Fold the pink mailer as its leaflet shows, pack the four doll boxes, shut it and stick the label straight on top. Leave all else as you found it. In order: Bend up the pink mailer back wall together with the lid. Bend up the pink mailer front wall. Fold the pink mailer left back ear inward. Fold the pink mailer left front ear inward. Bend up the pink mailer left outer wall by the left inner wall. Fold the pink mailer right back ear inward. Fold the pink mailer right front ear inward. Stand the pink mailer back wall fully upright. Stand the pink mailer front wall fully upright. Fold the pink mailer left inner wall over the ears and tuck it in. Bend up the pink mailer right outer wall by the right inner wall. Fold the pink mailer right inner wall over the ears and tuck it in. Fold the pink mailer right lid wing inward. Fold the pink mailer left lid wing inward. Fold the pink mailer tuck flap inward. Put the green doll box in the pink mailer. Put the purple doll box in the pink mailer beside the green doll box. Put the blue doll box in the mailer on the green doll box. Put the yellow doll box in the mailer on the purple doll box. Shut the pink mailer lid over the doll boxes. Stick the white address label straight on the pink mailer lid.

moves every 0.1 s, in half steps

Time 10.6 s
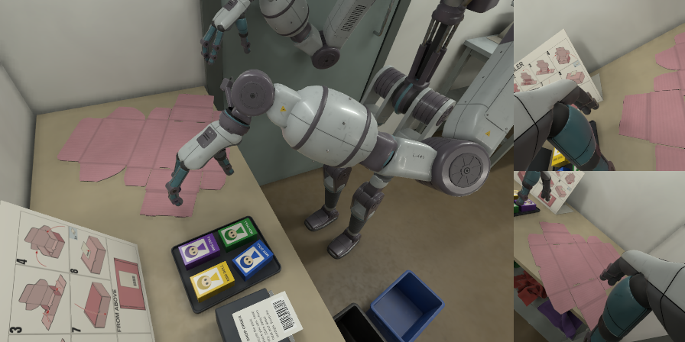C549 R485618479500600500418500442119t521486652i530630654m506630655e577637538 L476636359500600501582500557119t521513652i530370654m506370654e608609353

hold
B498502497
B494507489
B487515479
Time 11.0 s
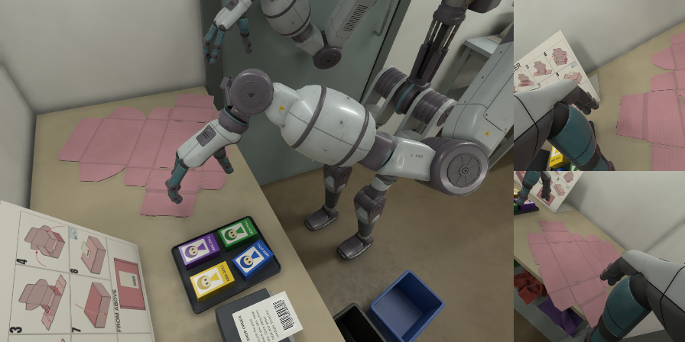C549 R487619482501600500417500444119t521486652i530630654m506630655e580637538 L475637362500600501583499555119t521513652i530370654m506370654e608609353

B481522469
B477528461
B474532455
B472534452
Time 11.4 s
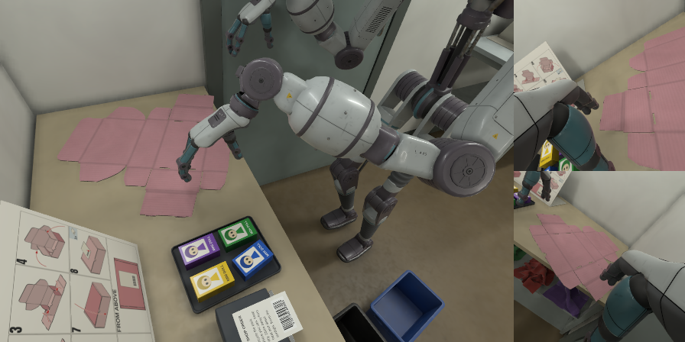C549 R507618495500600500411500455119t521486652i530630654m506630655e603637540 L481636377500600501589500545119t521513652i530370654m506370654e611609353

B471534451
B473533453
B475531457
B479526463
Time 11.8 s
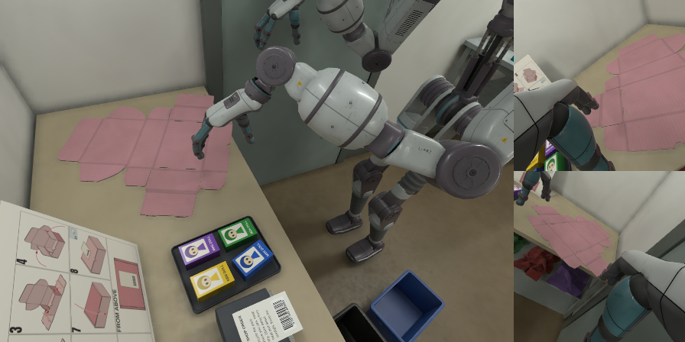C549 R530618506500600500406500467119t521486652i530630654m506630655e632637538 L488636394500600500595500532119t521513652i530370654m506370654e613609352

B483520471
B489512482
B496505492
hold
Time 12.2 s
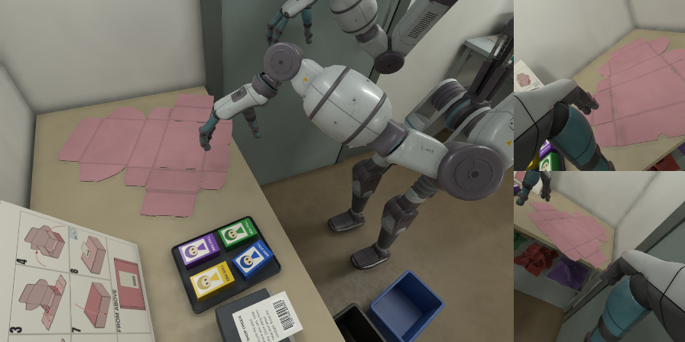C549 R539618509500600500404499472119t521486652i530630654m506630655e645637536 L491636399500600500596500527119t521513652i530370654m506370654e614609351

hold
hold
hold
hold
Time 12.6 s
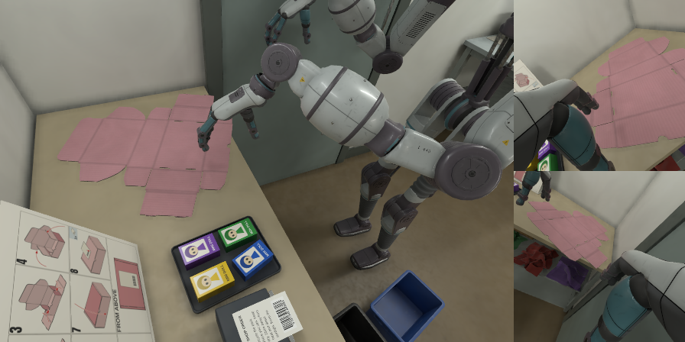C549 R538618509500600500404500472119t521486652i530630654m506630655e644637536 L490636399500600501596500528119t521513652i530370654m506370654e614609351

hold
hold
hold
hold
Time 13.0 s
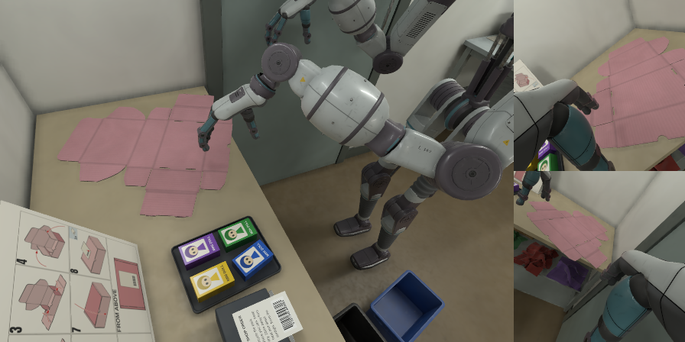C549 R538618510500600500404500472119t521486652i530630654m506630655e644637536 L490636399500600501596500528119t521513652i530370654m506370654e614609351

hold
Rt500497499i500505498m500502499
Rt499487494i500513493m500510494
Rt498478487i500522486m500514490
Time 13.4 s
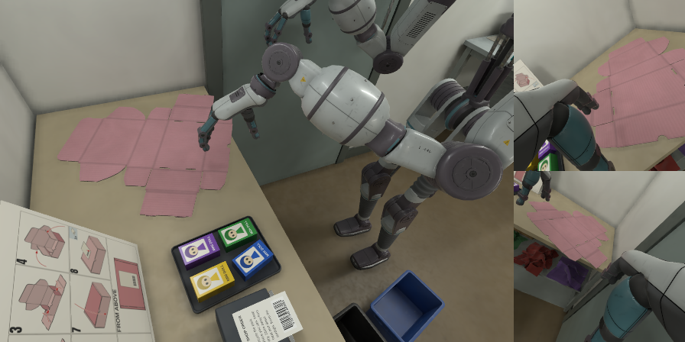C549 R538618509500600500404500472119t521478649i530636651m506636651e644637536 L491636399500600501596500528119t521513652i530370654m506370654e614609351

Rt501475482i500525481m500523483
Rt500482484i500517484m500521482
Rt501491491i500510489m500514488
Rt500496496
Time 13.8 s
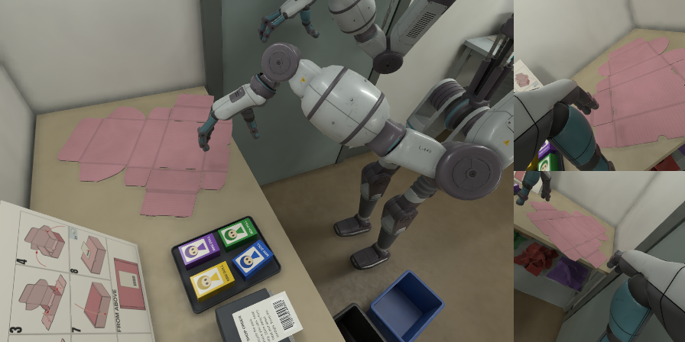C549 R538618509500600500404500472119t521456631i530659632m506659632e644637536 L491636399500600501596500528119t521513652i530370654m506370654e614609351

hold
Rt500499499
Lt500504499i500495498m500498499
Lt498513494i500490495m500490495
Lt498521488i500477485m500481487
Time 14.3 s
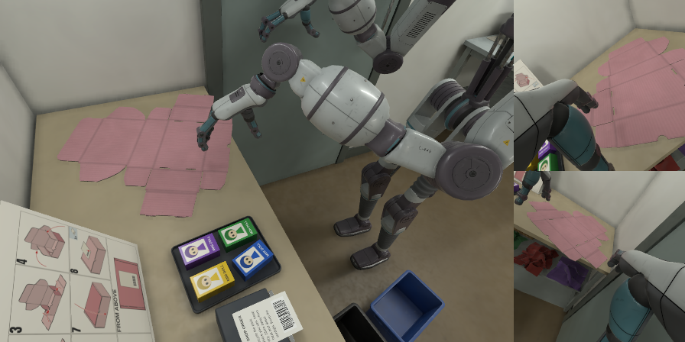C549 R538618509500600500404500472119t521455630i530660631m506660632e644637536 L491636399500600501596500528119t520522648i530365652m506364651e614609351

Lt502524483i500475482m500478484
Lt502517486i500480482m500480484
Lt502510490i500490489m500489490
Lt498504495m500494494
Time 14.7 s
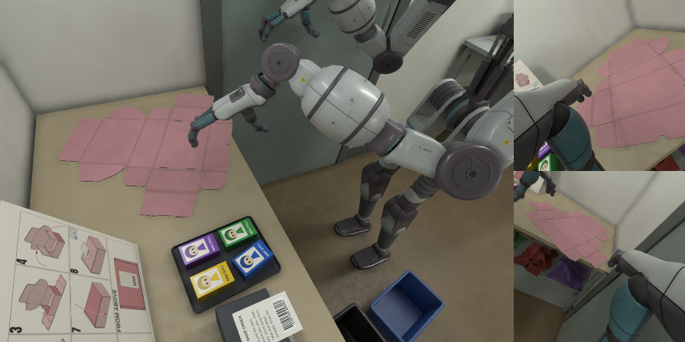C549 R538618509500600500404500472119t521455630i530660631m506660632e644637536 L490636399500600501596500528119t522543632i530341632m506341633e614609351

Lt499502497
L500498500
R500504500e504500509 L500496500
R502512499e506498521 L498496501
